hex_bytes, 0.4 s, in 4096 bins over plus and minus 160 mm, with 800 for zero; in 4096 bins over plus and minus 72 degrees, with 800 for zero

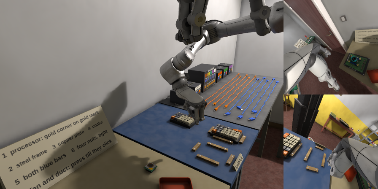R 201 402 709, 5 100 -5, 62 -7 -78, 0, tips 22 47 87, 19 52 135, 7 47 81, -11 43 71. L 114 21 292, 0 100 0, 95 0 32, 104, tips 9 10 133, 25 -112 135, 6 -113 135, -11 -113 131. Base. Camera 542, -2 36 93, 100 4 0

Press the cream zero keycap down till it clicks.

4816B878B84F8037FEFFF800800800800800800800800800800800800800800800800800800000800800800800800800800800800800800800800800800
